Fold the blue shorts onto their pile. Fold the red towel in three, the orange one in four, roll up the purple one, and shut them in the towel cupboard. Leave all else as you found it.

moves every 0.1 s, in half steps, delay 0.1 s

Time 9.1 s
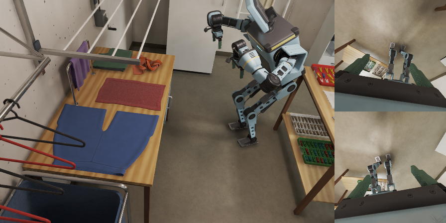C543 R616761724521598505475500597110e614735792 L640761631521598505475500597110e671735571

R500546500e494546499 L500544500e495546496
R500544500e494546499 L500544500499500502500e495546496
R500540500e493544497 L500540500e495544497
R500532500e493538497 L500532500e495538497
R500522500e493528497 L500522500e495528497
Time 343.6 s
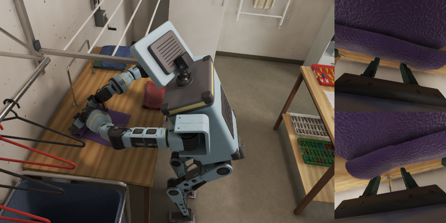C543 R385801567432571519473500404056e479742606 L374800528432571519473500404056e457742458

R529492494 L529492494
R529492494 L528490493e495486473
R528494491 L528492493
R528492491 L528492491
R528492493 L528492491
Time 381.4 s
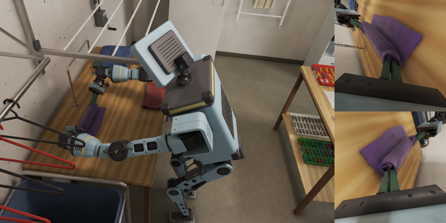C543 R396798571481561423465423447003e481752603 L388797512503562579518577439007e460753448

R500500500500500500505
L500502500500500500504
hold
hold
L499502497
R501500507 L500500491
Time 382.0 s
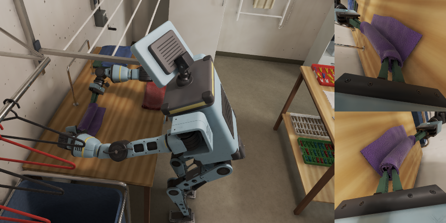C543 R396798571481561423465423447012e481752603 L388797512503561579518577439011e460754447

R503498517 L500498482
R505496522 L499498478
R506496520 L499498478
R503498521 L499498478e500500476
R505494522500500500503 L500494476500500500503
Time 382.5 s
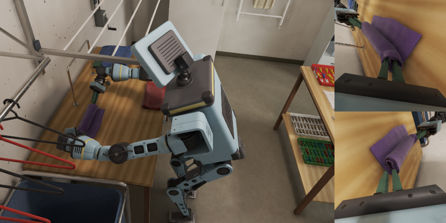C543 R397797575481561423465423447012e482752605 L387796508503562579518577439011e460754444

R506476529 L500478467
R509462537 L500462462
R505472527 L499470473
R503490508
R500500500
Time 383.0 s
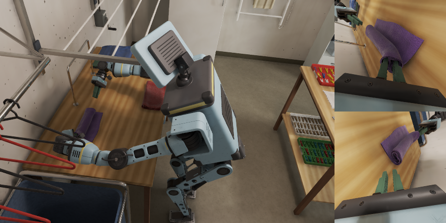C543 R398792583481561423465423447015e484750609 L387791500502562579518577439014e460754436

hold
hold
hold
L499510502496500500497
L499520502489500499500
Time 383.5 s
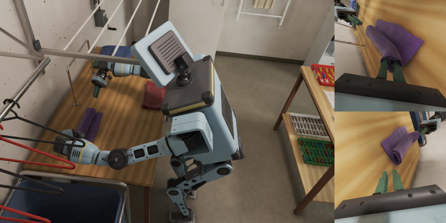C543 R398792583481561423465423447015e484750609 L387791500503562579518577439014e460754436

L499522502489498499500
L499522502489498499500
L502524501489500499500
L500522500489500499500
L501516489
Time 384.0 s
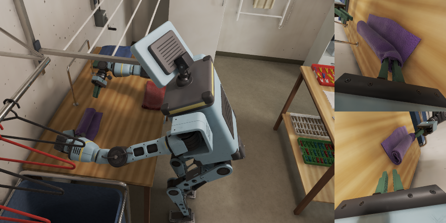C543 R398792583481561423465423447015e484750609 L387797501502569572519570431011e460753438

L499508478
L499508469
L500506467
L499496469501500498500
L499484473504500500500
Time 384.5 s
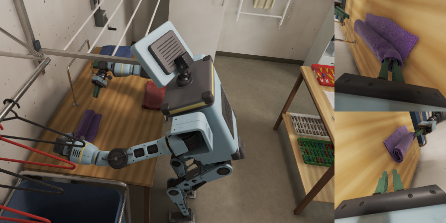C543 R398792583481561423465423447015e484750609 L387797495502570571519570431011e460754436

L500476476506500501500
L501476478507500499500
L500484487
hold
L499498502
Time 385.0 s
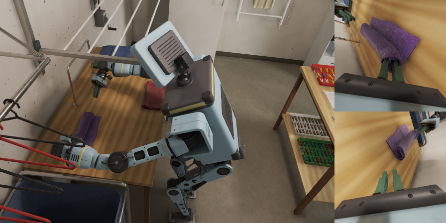C543 R398792583481561423465423447015e484750609 L387793490503567574519573434011e461753431

hold
R500500500501502498500
R500498500496510489500 L500502500
R500496500492520479504 L500506500
R500494500493524472500 L499506502
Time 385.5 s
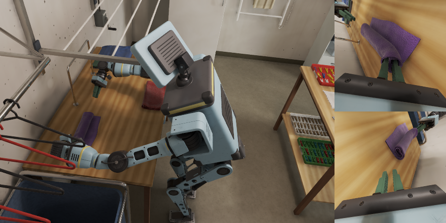C543 R398791583481561423458424450015e484750610 L387793490503567574519573434011e461753432

R501494498493522472503e505496509 L499506502
R501496498491522472500 L499506502499500502500
R499494497491524472500 L500508500
R499494497491524472500 L500508500
R501494498490522473504 L499506502
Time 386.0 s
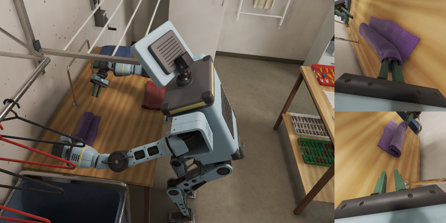C543 R398790582479561423430436468021e485751612 L387795490502567574519573434011e461754432

R501496498490522473500 L499506502
R499496497491522472500 L499506502
R499496497491522472500 L499508502
R500494496491522472505
R500496496491522472500 L500504500
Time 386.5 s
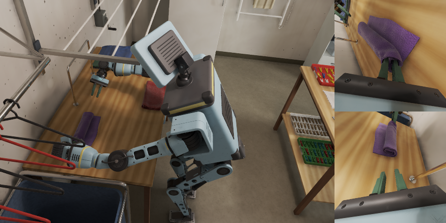C543 R398789581478559423411455490030e486751612 L387797491502567574519573434011e461754433

R500496496490522473500
R499496497490522473500
R499496497491522472504
R500494496491522472500
R500496496490522473500e506498512
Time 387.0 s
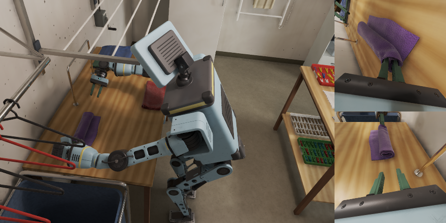C543 R398787580477559422403479513034e487752613 L387797491502567574519573434011e461754434

R499498497489522473500
R499496497489522471505
R500496496489522471500
R500498496490522473500
R500498496489522471500
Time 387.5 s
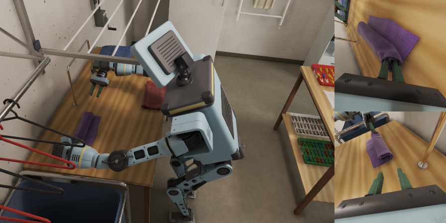C543 R398786579476557422406507534039e488752615 L387797491502567574519573434011e461754434

R498498495489522471504
R499498493489520471500
R501498494489520473500
R500498496489522473500
R500500496489522471505
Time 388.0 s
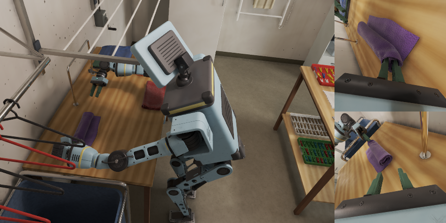C543 R398786578475556421421535550043e488753615 L387797491502567574519573434011e461754434

R498500495489520471500
R499500493489520471500
R499500493489520471500
R500502496490520473500
R499500497494512484500
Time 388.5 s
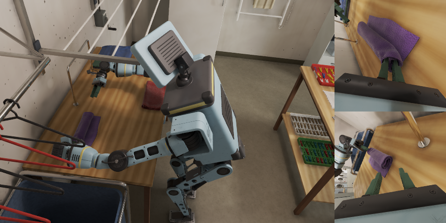C543 R397786576474555421445559559048e489753615 L387797491502567574519573434011e461754434

R500500500498504495503
hold
hold
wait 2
R499502497495508487500
R500502496490518475503
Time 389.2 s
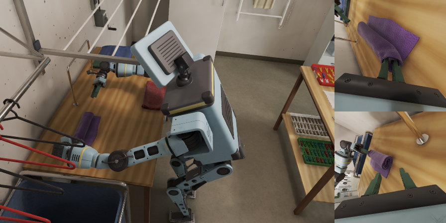C543 R397786576474555421450562560051e489753615 L387797491502567574519573434011e461754434

R501502494488520470500
R500502496488520470503
R499500493488520470500e500496504
R499502493489520471500
R499502493489520471500
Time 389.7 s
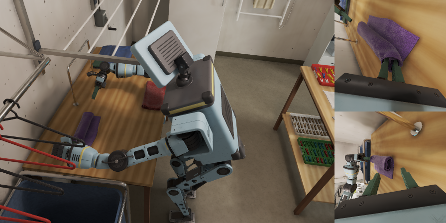C543 R397786574473553420479578559057e489754616 L387797491502567574519573434011e461754433

R500502491488520470504
R499504493488520470500
R499504493488520470500
R499504493488520470500
R499504493489520471505
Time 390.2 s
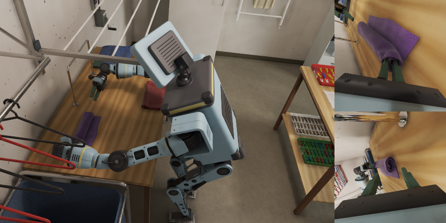C543 R397787572473552419513585551061e489754616 L387797491502567574519573434011e461754433

R499504493489520471500
R499504493488520470500
R499504493488520470500
R500506491488518470504
R500506491488518470500
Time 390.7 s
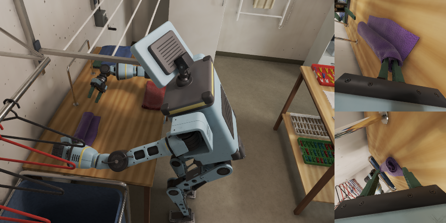C543 R397788570471551419546582536066e490755615 L387797491502567574519573434011e461754433

R500506491488520470500
R499506493488520470500
R499506493488518470505e498494499
R497506492488518470500
R497504492489520468500
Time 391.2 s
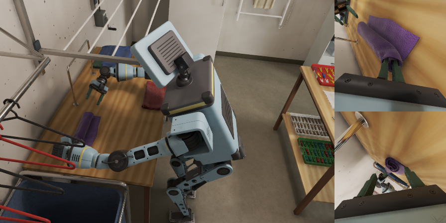C543 R397790568471550418572568516075e490756615 L387797491502567574519573434011e461754433

R500508491489518468500
R499506493488518470504
R499506493488518470500
R500508491486518469500
R500508491487518467500
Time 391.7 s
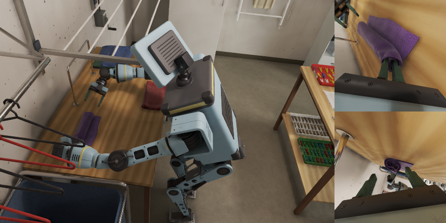C543 R396791566471549418589545495079e489756614 L387797491502567574519573434011e461754434

R498506490489518468505
R498504490488518470500
R500506491488518470500
R500508491488518470500
R497506492488518470500
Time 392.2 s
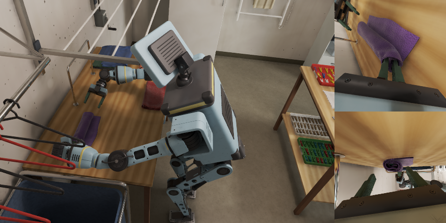C543 R396793564470547417596515475084e489757613 L387797491502567574519573434011e461754434

R498504495491510481500
R498502499498504495503
R500500500
hold
hold
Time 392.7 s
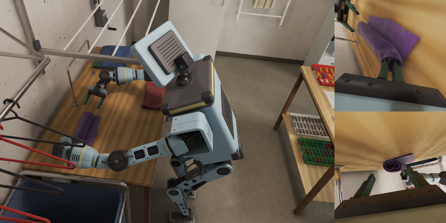C543 R396794562470547417594500466087e489757612 L387797491502567574519573434011e461754434

hold
R496508485
R490514469
R489518462
R489516462500498500500
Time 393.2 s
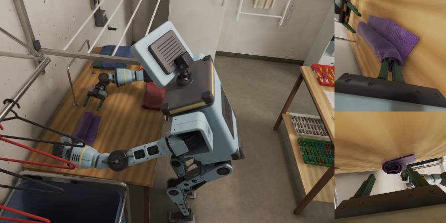C543 R395796558470547417594500466087e488758610 L387797491502567574519573434011e461754434

R491514463
R492510461
R492508461e491498482
R493508463
R497504479
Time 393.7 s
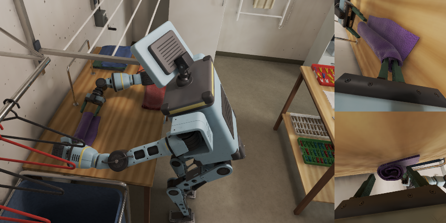C543 R393799548470547417594500467087e484759603 L387797491502567574519573434011e461754434

hold
hold
hold
R500500500500500500489
hold
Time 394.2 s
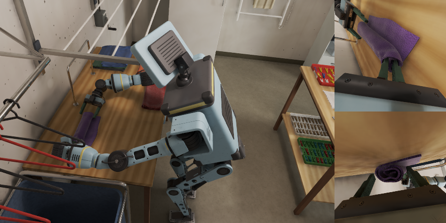C543 R392799546470547417594500467087e484759602 L387797491502567574519573434011e461754433

hold
hold
R500500500500500500488
hold
hold
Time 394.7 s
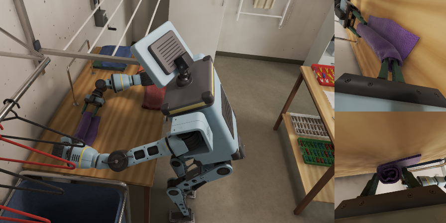C543 R392799546470547417594500466064e484759602 L387797491502567574519573434011e461754433

hold
R498502499500500500490
hold
R500500500500500500497
hold
hold
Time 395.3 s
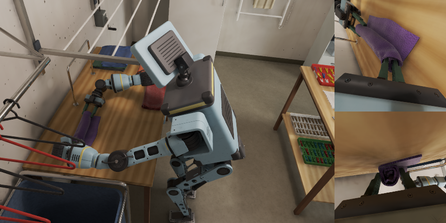C543 R392799546470547417594500466051e484759602 L387797491502567574519573434011e461754433

R500500500501500498490
hold
hold
hold
R500500500500500500490
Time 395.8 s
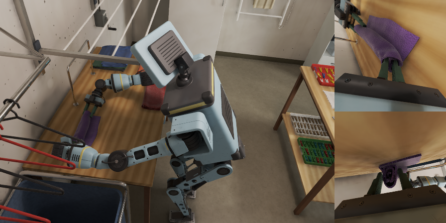C543 R392799546471547417594500466041e484759602 L387797491502567574519573434011e461754433

hold
R500502500500500500497
hold
hold
hold
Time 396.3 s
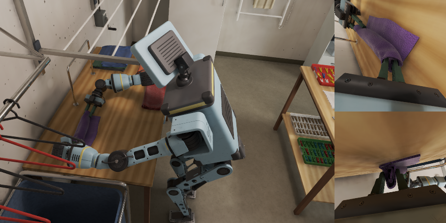C543 R392799546471547417594500467029e484759602 L387797491502567574519573434011e461754433

L501498494
L500496487
L500496482
L500496482
L500494482
L499494484
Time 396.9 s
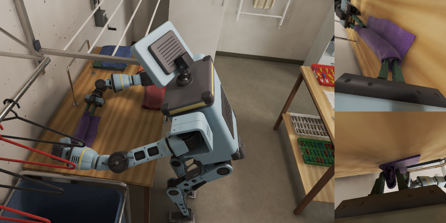C543 R392799546471547417594500467029e484759602 L387796488502567574519573434011e461754431

L498496490
hold
L500500500
hold
L499500497
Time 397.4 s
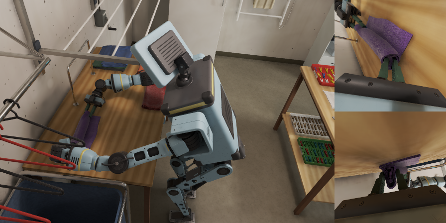C543 R392799546471547417594500467029e484759602 L387795486502567574519573434011e461754430

L499494488
L499486478
L500482471500500500497
L499484473500500500494
L501492485
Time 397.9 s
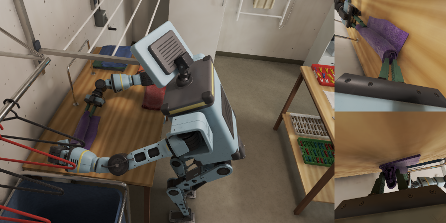C543 R392799546471547417594500467029e484759602 L386792481502567574519573434002e461753428

L500498496500500500510
L500500500
hold
hold
hold
L500500500501490489500
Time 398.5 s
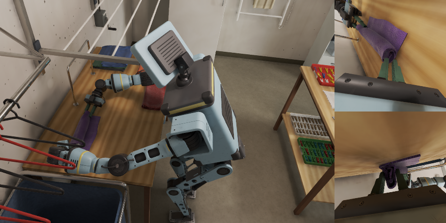C543 R392799546471547417594500467029e484759602 L386792479502567574519573434011e462753426

L500498500502478477500
L500496500502474472500e501496494
L500496500502474472500
L500496500502474472500
L500500500502474472500
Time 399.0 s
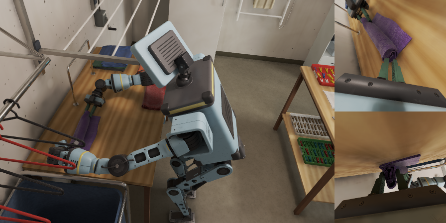C543 R392799546471547417594500467029e484759601 L386791479502566575543567440011e462752426

L498498499502474472500
L499496497500476471500
L501496498500476471500
L500496500502474472500
L500498500502474472500
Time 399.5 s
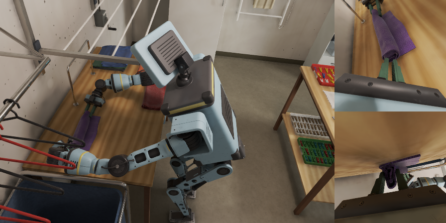C543 R392799546471547417594500467029e484759601 L386790479501565576572552454011e462752425

L500498500502476472500
L500498500502476472500
L500498500502474472500
L499498497502474472500
L499498497503476470500
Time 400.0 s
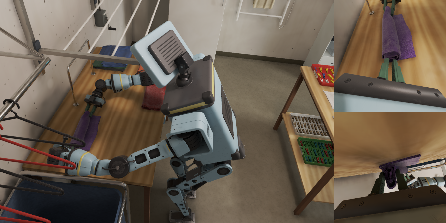C543 R392799546471547417594500467029e484759601 L386789479500564577592531475011e463753424

L500498500503476470500
L499496502502476472500
L500498500502476472500e502496492
L500498500503476470500
L500498500503476470500
